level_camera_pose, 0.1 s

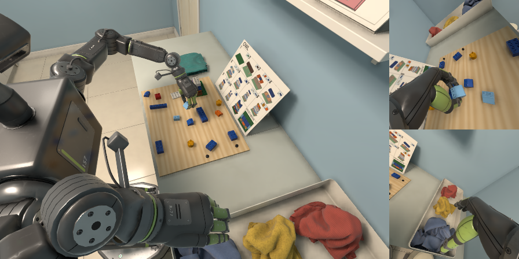R -21 406 86, 0 100 0, 99 0 16, 96, tips 15 -12 123, 21 106 124, 4 106 125, -13 107 122, -28 104 102. L -56 716 694, 1 100 0, -66 1 76, 26, tips 15 -26 124, 24 -67 125, 6 -67 125, -10 -42 56, -22 -42 51. Base. Camera 820, -2 80 60, 100 3 0
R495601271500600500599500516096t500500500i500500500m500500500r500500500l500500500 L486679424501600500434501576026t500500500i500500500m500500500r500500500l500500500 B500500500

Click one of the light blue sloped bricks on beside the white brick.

L489679431501600500423501564011t504470488i498517494m500515494r500500501
